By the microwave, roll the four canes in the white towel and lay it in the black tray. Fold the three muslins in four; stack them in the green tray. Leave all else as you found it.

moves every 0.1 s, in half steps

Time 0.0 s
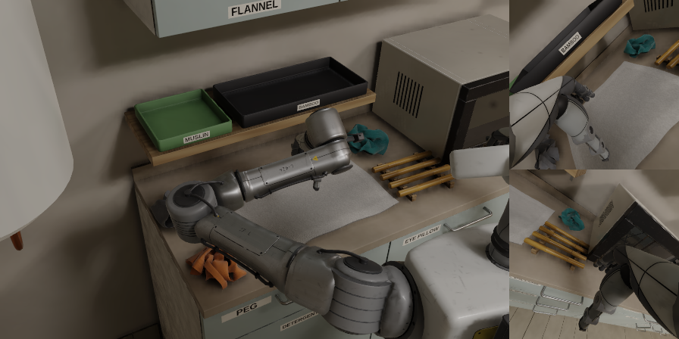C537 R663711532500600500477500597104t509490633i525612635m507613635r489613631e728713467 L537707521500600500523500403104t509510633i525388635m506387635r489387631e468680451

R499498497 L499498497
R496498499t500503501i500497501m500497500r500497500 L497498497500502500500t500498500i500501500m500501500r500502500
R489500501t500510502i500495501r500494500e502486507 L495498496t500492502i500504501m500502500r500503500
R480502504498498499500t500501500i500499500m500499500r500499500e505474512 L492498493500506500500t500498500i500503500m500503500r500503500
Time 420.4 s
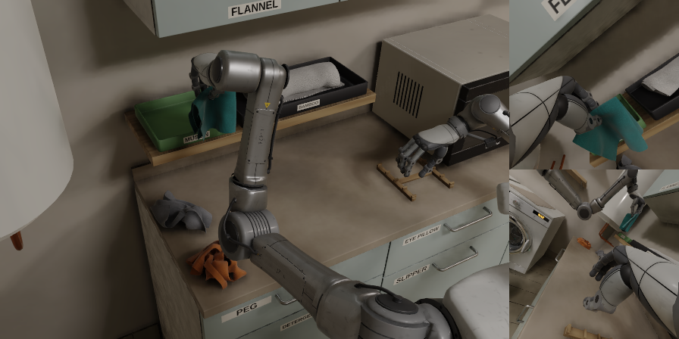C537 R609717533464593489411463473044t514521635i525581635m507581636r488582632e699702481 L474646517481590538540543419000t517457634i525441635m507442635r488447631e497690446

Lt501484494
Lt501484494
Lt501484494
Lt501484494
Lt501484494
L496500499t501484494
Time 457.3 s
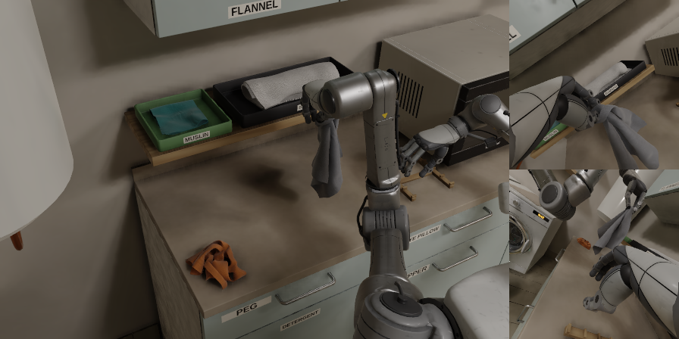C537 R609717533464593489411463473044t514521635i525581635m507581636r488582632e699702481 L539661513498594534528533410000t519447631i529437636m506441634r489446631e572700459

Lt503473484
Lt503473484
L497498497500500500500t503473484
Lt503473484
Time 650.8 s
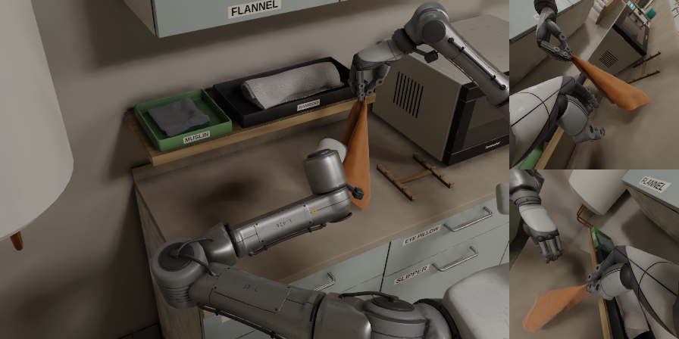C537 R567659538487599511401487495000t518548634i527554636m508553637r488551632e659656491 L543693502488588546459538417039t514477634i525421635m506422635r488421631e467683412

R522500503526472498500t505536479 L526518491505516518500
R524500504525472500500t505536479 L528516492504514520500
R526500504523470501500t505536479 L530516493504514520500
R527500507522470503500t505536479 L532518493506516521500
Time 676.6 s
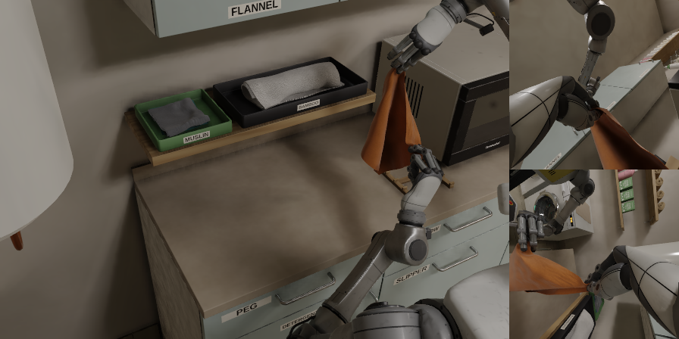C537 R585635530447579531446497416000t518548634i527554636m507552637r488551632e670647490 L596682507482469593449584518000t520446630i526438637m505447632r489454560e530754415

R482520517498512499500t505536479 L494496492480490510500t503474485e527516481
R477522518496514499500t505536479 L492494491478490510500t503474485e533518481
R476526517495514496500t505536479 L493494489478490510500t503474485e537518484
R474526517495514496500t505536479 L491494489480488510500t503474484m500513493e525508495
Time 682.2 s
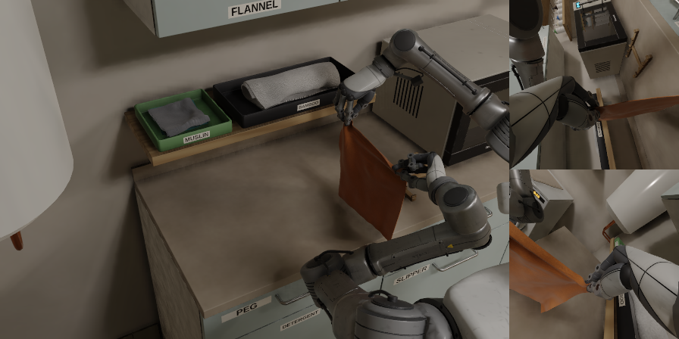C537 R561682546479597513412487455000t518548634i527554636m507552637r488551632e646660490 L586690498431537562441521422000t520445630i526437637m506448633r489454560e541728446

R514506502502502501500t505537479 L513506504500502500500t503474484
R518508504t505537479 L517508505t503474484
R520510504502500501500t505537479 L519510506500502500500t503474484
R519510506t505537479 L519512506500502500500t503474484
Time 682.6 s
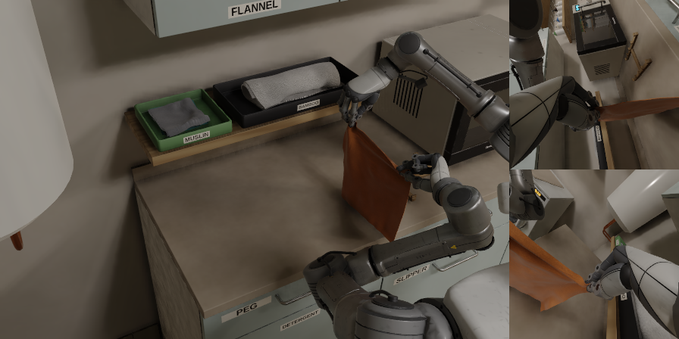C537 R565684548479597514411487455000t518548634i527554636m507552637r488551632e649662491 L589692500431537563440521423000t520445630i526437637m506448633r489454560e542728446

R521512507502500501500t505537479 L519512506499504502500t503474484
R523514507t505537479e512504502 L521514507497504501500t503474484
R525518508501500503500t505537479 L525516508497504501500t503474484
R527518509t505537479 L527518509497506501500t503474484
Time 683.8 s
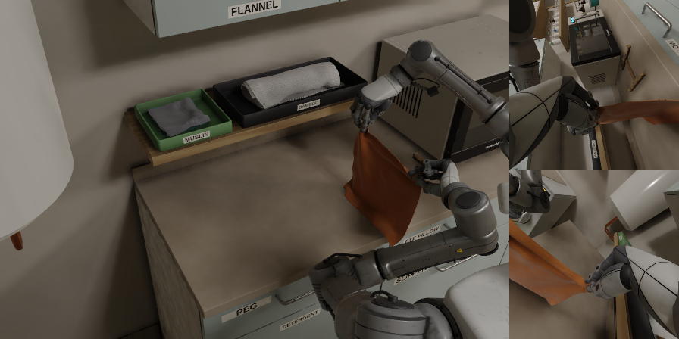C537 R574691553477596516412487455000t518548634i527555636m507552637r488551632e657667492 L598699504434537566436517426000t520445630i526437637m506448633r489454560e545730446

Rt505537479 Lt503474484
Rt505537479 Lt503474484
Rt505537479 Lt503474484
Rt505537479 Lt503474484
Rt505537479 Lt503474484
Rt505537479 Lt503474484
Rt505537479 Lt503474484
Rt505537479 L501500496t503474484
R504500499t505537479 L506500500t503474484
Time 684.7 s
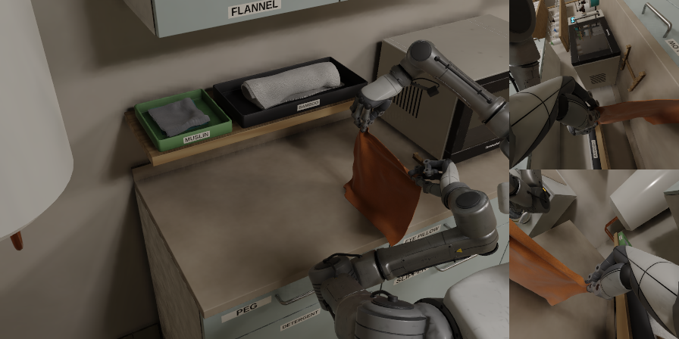C537 R574691553477596516412487455000t518548634i527555636m507552637r488551632e657667492 L598699504434537566436517426000t520445630i526437637m506448633r489454560e545730446

R511502504t505537479 L512502502500502500500t503474484
R521504507503502499500t505537479 L521504507500504500500t503474484
R526506510503502497500t505537479 L529506509500504500500t503474484
R530506512501500496500t505537479 L530506512500504500500t503474484
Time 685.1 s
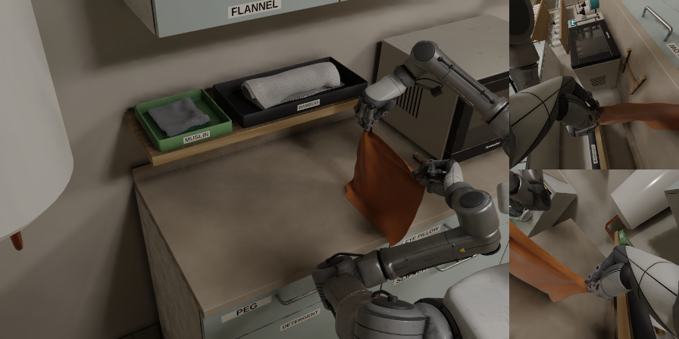C537 R578692555479596517411488456000t518548634i527555636m507552637r488551632e659668492 L602700506435537567434517427000t520445630i526437637m506448633r489454560e547729446

R528508511501500496500t505537479 L530510512500504500500t503474484
R527512509503500497500t505537479 L526514510500504500500t503474484
R523516507503500497500t505537479 L523516507500504500500t503474484
R523520507503500497500t505537479 L522520505500504500500t503474484
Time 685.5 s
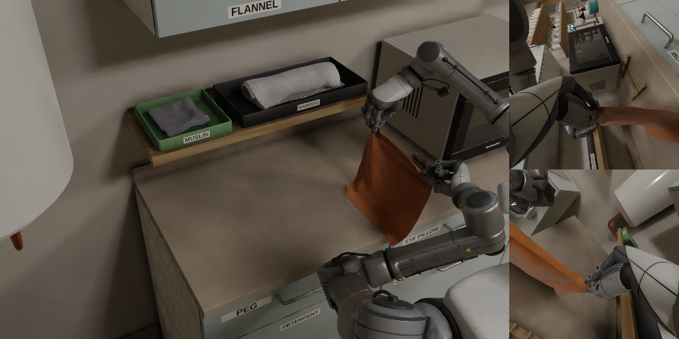C537 R584695558481596518411490455000t518548634i527555636m507552637r488551632e661668492 L608703509437537568433517428000t520445630i526437637m506448633r489454560e550729446

R519524506503500497500t505537479 L521522507500504500500t503474484
R519524506503500497500t505536479 L521524507500504500500t503474484
R517524505503500497500t505536479 L519524506501504498500t503474484
R517524505503500497500t505536479 L517526505501504496500t503474484
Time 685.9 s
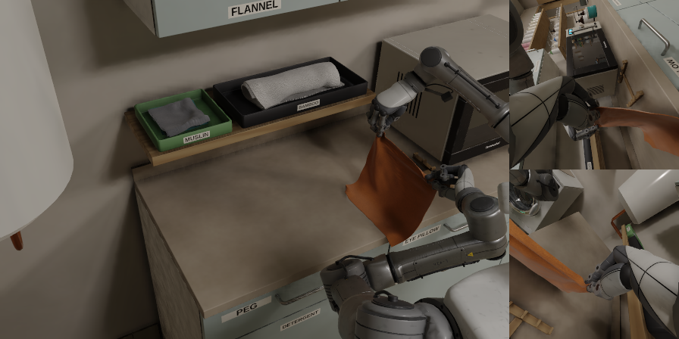C537 R588700560482596520411493455000t518548634i527555636m507552637r488551632e663671493 L612708512438537570431517430000t520445630i526437637m506448633r489454560e552731445

R515524505505500497500t505537479 L515524505501502496500t503474484e499506496
R515524505506500496500t505536479 L515524505502502494500t503474484e501506496
R518526504504500495500t505536479e504504499 L518524504502502492500t503474484e502508494
R515524505504500495500t505536479 L516524503502502492500t503474484
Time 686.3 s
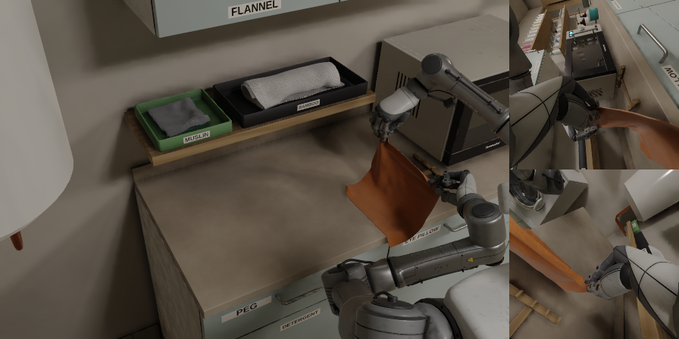C537 R592706562485596523411497455000t518548634i527555636m507552637r488551632e666674492 L616714513440538571431521431000t520445630i526437637m506448633r489454560e552733444

R511520504504500495500t505536479 L512522502500502494500t503474484
R506516500t505536479 L508516501499500496500t503474484i494526489
R503510499503500497500t505536479 L506510500501500496500t503474484
Rt505536479 Lt503474484
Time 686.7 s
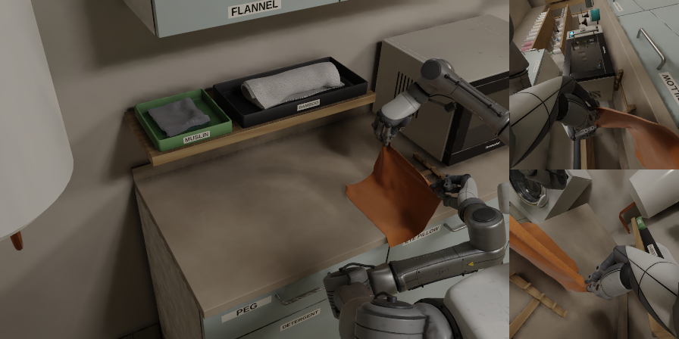C537 R594710563488596524411500455000t518548634i527555636m507553637r488551632e667675492 L618718515442540571432523431000t520445630i528438637m506448633r489454560e553734442

R501498496t505536479 Lt503473484
Rt505536479 Lt503473484
R499498497t505536479 Lt503473484
Rt505536479 Lt503473484m499513492
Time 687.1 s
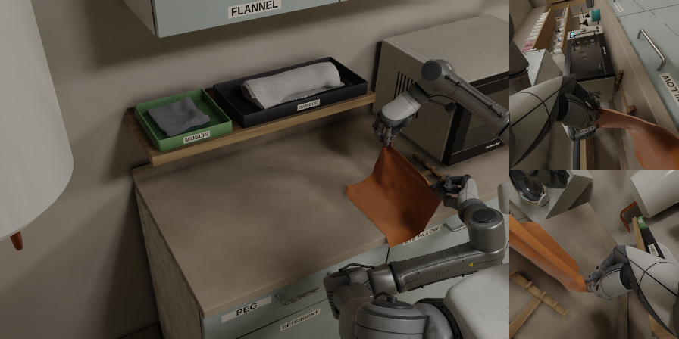C537 R594710563488596525411501455000t518548634i527555636m507553637r488551632e667675492 L619718515442540571432524431000t520445630i528438637m506448633r489454560e553734442

Rt505536479 Lt503473484
Rt505536479 Lt503473484
Rt505536479 Lt503473484
Rt505536479 Lt503473484
Rt505536479 Lt503473484
Rt505536479 Lt503473484
R497498495t505536479 L499498496501500498500t503473484
R494502494503500499500t505536479 L496500494501500496500t503473484
R490506493504500495500t505536479 L492504493502500492500t503473484
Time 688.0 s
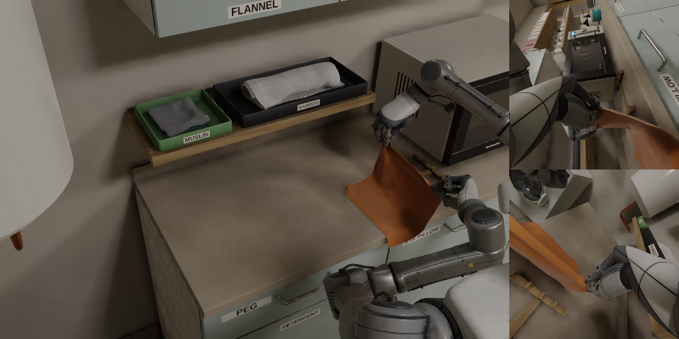C537 R594710563488596525411501455000t518548634i527555636m507553637r488551632e667675492 L619718515442540571432525431000t520445630i528438637m506448633r489454560e553735442

R483510488504500493500t505536479 L486508491504500489500t503473484
R478514484505502491500t505536479 L483510488505498485500t503473484
R476518484506502489500t505536479 L481512488507498483500t503473484
R476518484506500489500t505536479 L479514487507498483500t503473484
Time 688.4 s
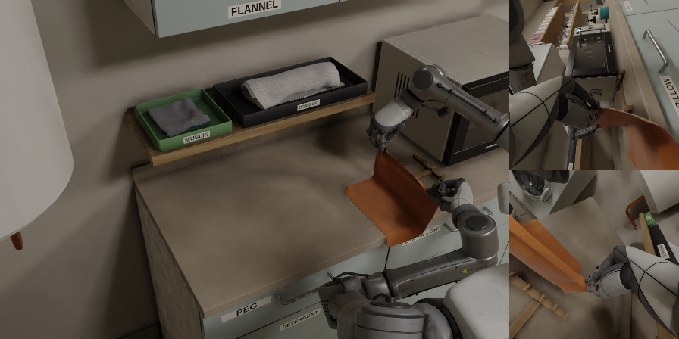C537 R590714561495596528411508456000t518548634i527555636m508553637r488551632e666677492 L615721513446543573435534432000t520445631i528438637m506448633r489454560e549739438

R473520485506500489500t505536479 L479516487507500483500t503473484
R471522485505500491500t505536479 L479518487509500484500t503473484
R469524484505500491500t505536479 L477520486509500484500t503473484
R470526482505500491500t505536479 L475520486509500484500t503473484
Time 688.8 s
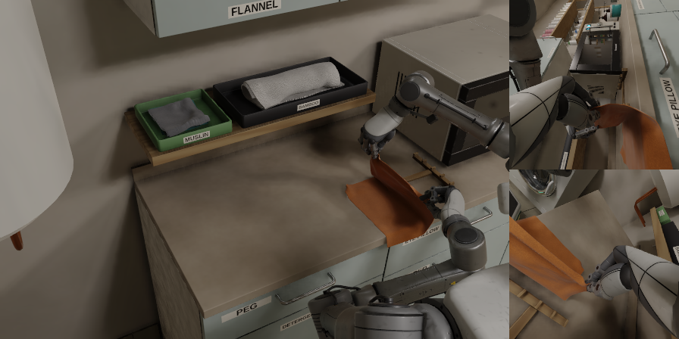C537 R585719558501595532412516456000t518548634i527555636m508553637r488551632e662678492 L611725511451544575440545434000t520446631i528438637m506448633r489454560e544744433

R470526482505500491500t505536479 L475522486509498484500t503473483
R470528482505500491500t505536479 L477522486509498484500t503473483e468516475
R472528483505500491500t505536479 L479524487509500484500t503473483
R473528485505500491500t505536479 L479524487511500485500t503473483
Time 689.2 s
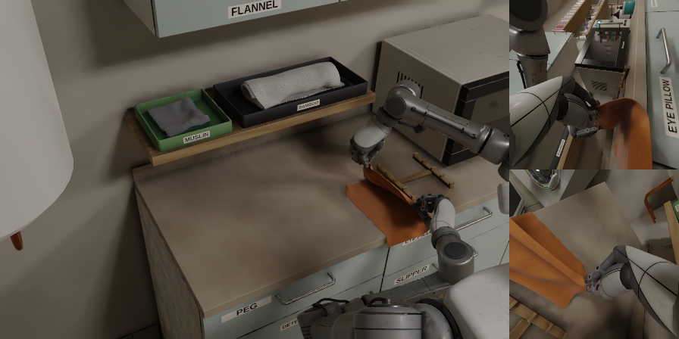C537 R579725555507594535413523457000t518548634i527555636m508552636r488551632e658681492 L607730509456545578446556437000t519446631i528438637m506449633r489454560e537748427

R475528486505500491500t505536479 L481524488511500485500t503473483
R475526486505500491500t505536479 L483524488511500487500t503473483
R479526487504500493500t505536479 L484522491508500488500t503473483
R481524488504500493500t505536479 L486520491508500488500t503473483
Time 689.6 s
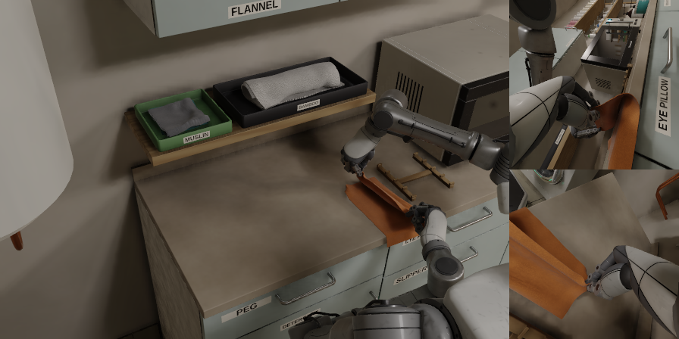C537 R575730553513592537414529457000t518548634i527555636m508552636r488551632e653683491 L604735507460543581451565441000t519446631i528438637m506449633r489454560e533751421

R487524489504500493500t505536479 L488520492507500490500t503473483
R486522491504498495500t505536479 L490520491507502490500t503473483
R486524491504498495500t505536479 L490520491507502490500t503473483
R488522492504500495500t505536479 L490520493507502492500t503473483
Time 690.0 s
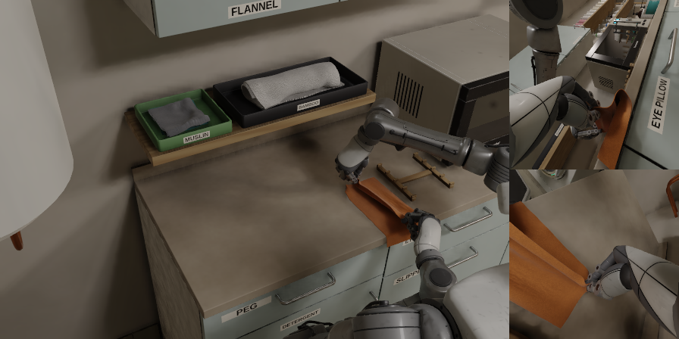C537 R572736551517590540416534458000t518548634i527555636m508552636r488551632e650685490 L601740506464541584457572446000t519446631i528438637m506449633r489454560e529753417

R490520493504500495500t505536479 L492518493504502493500t503473483
R492516493t505536479e484502497 L496512494504502493500t503473483
R496512494501500498500t505536479 L497508495504500495500t503473483
R497504497t505536479 L497506495503500497500t503473483
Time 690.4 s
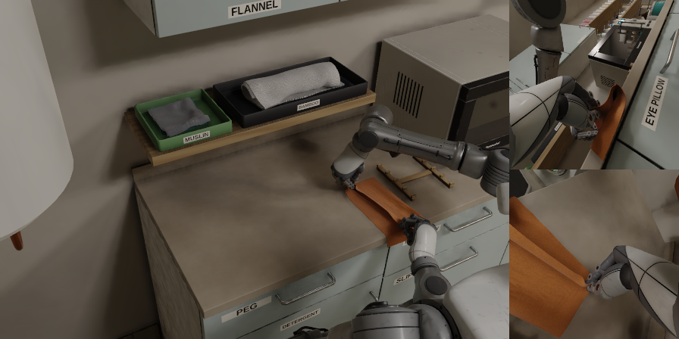C537 R570740550519589541417537458000t518548634i527555636m508552636r488551632e648686490 L600743505467540585460576449000t519446631i528438637m506449632r489454560e527754414

R499500497503500499500t505536479 Lt503473483
Rt505536479 Lt503473483
Rt505536479 Lt503473483
Rt505536479 Lt503473483
R501500498t504534481i492476488m498488492 Lt503474485i492525489m499511493
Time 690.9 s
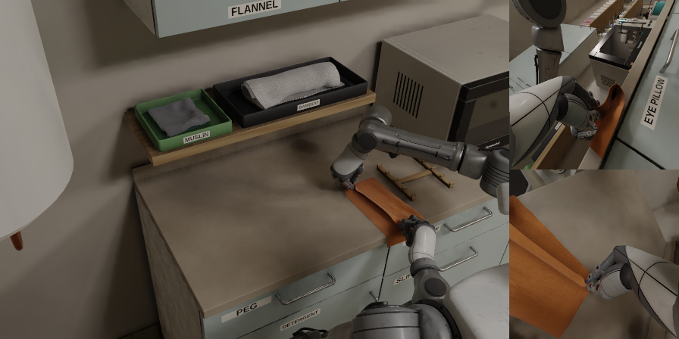C537 R570741550520589541417538459000t518548634i527555636m508552636r488551632e648686489 L599743505467540586460576449000t519446631i528438637m506449632r489454560e527754414

Rt502521489i495486493m498494495r500504500 L503496499t501487493i494517493m499504497r500501504e499494508
R499500496t500506498i498495498m499500498 L504494499t498504501i496508497m500496501r500501506
R496500494t499494501i499505500m501509501r500508500 L504492501t497516504i498499498m501488503r500504508
R496500492t499495501i497502499m501507501r500504500 L506490502t497514504i498503498m501490504r500502507
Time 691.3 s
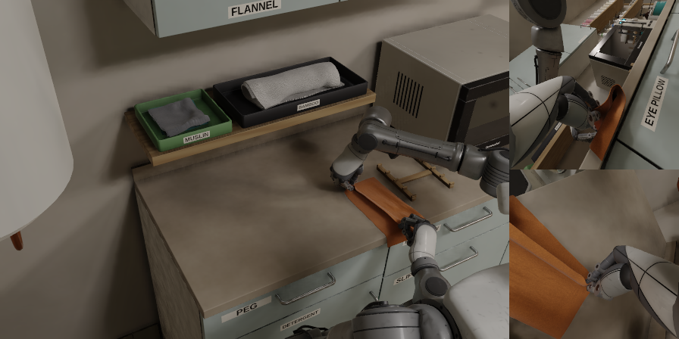C537 R569741550520589542417538459000t518548633i527557636m506553635r488556631e647686489 L600743505467540586460576449000t519447631i527437637m506448632r489456566e527754415

R494500492t498491501i497504498m501509500r500506500 L506488502t496519505i498501498m502485505r500501505
R494500492t499495501i498501499m501504500r500501500 L506488502t498512502
R494500492t499494500i499505499m500505500r500504500 L506490502i500495500m501494500
R494500494t500498500i500503501m500502500 L506492502t500499499i500498500m500501499
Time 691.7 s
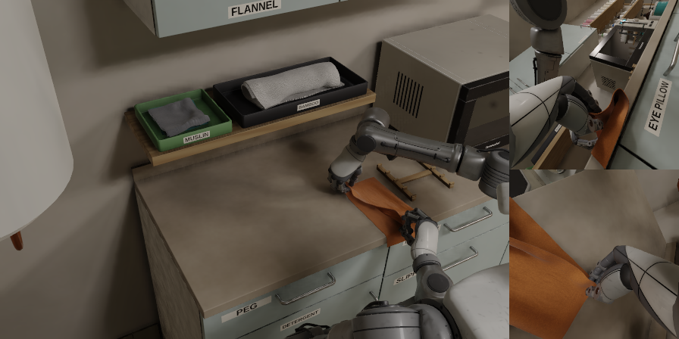C537 R568741549520589542417538459006t517539635i524560635m507562635r488560631e647687489 L601741506467540586460576449014t516466635i525437635m507434636r489457571e528753416

R496500494t499496500i501506501m500505500r500506500 L504492501t500500499i500495500m499499499
R496498494t499494500i501507501m500507500r500508500 Li500498500
Rt499492500i500508500m500508500r500509500 L501496498t499504500i500494501m500495500
Ri500507500 Lt499505500m500495500
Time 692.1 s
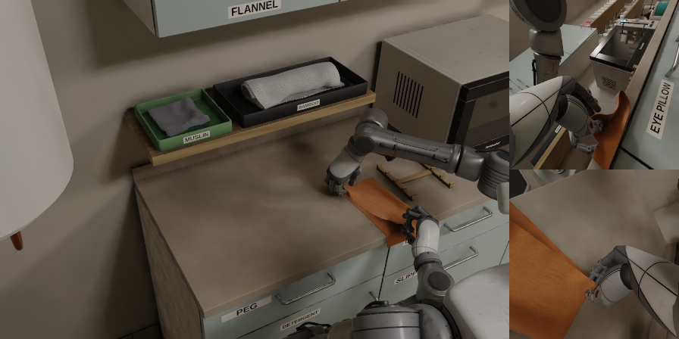C537 R567742549520589542417538459016t516535635i525566635m507568635r488567631e646687489 L601740506467540586460576449016t516466634i525434635m507433635r489457571e529753416

Ri500506500 Li500496500
L501498498
Ri501504501
Ri501504501 Li500499500
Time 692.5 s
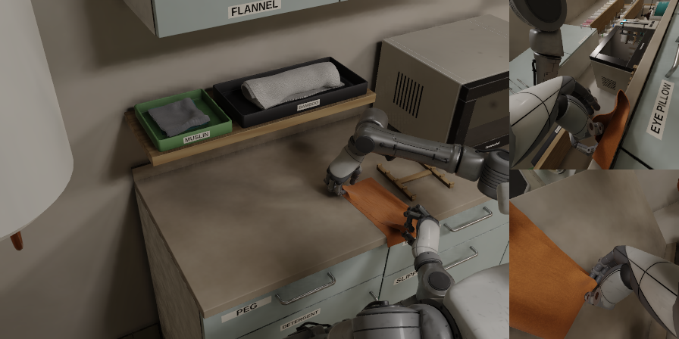C537 R567741549520589542417538459025t515530634i525571635m507571635r488572631e646687489 L601740506467540586460576449025t515470634i525429635m507429635r489457571e529753416

R499498496
Ri500504501 L499498496
hold
hold
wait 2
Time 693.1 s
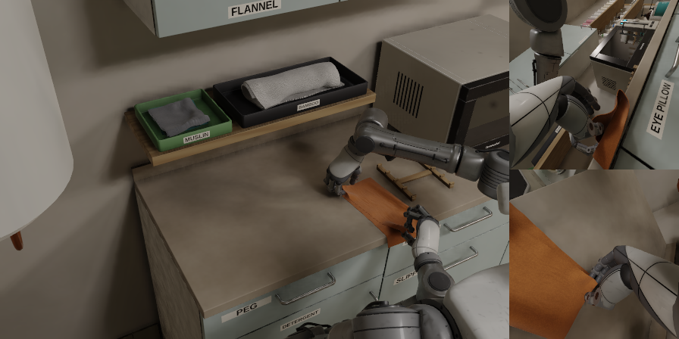C537 R567741548520589542417538459026t515530634i525572635m507571635r488572631e646687489 L601740506467540586460576449025t515470634i525429635m507429635r489457571e529753416

R493498496 L499498496
R488496492t500499500i501504501m500501500r500501500 L499498489t500501500m500499500
R483494488500500500500 L500500481
R479492487 L502500475i500499500
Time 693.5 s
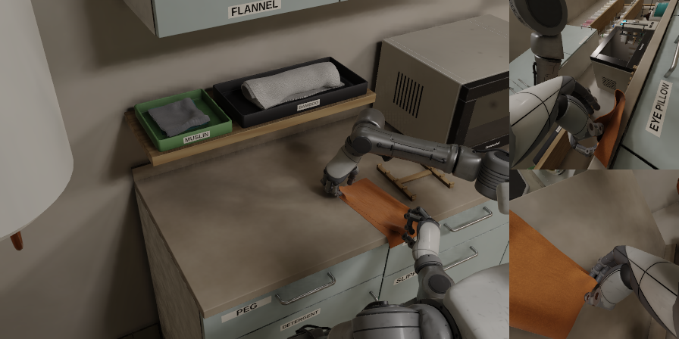C537 R564741547520589541417538458028t515529634i525574636m507572635r488573631e644686489 L601740504467540586460576449026t515471634i525429635m507428635r489457571e528754415

R475488486 L502498473
R474488483i500499500 L501498471
R476486484i499497499 L498500472e494504492
R477484486t500499500i499498499m500501500r500501500 L497498472t500501500i500499500m500499500e492502493
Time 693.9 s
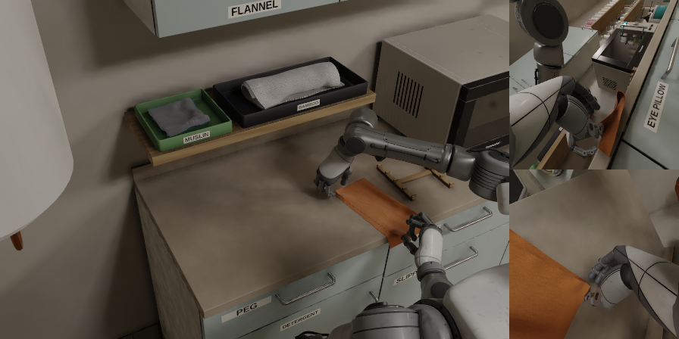C537 R559738544520589541417538458028t515529634i525573636m507572635r488573631e640685488 L601740498467540586460576449027t515471634i525428635m507428635r489457571e528755412

R481478488497502503500 L494494473498502499500
R486470485496506505500t500498500i500501500m500501500 L488490471496504499500t500502500i500499500m500498500
R490462484493508508500m500501500r500501500 L484488472494506500500t500501500i500499500
R492460485491508510500i500501500m500501500 L481484473491508501500t500501500i500499500
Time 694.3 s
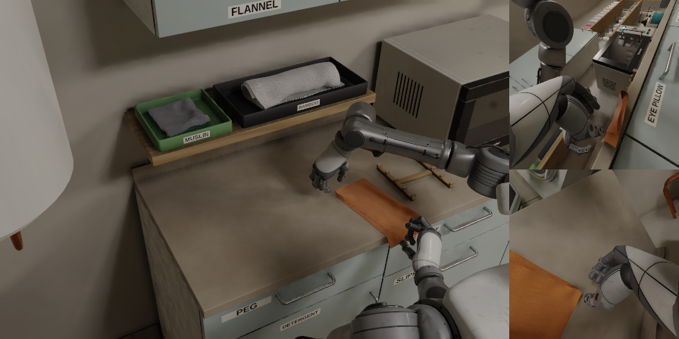C537 R556733542518591538415534460030t515528634i525574635m507573635r488574631e639683488 L599739493470542585459575448030t515472634i525427635m507426635r489457571e524756409

R494466487491508510500t500499500m500501500 L484484478492508499500t500501500m500499500
R497474491494508506500 L488488484
R500484494 L495494490498502499500
hold
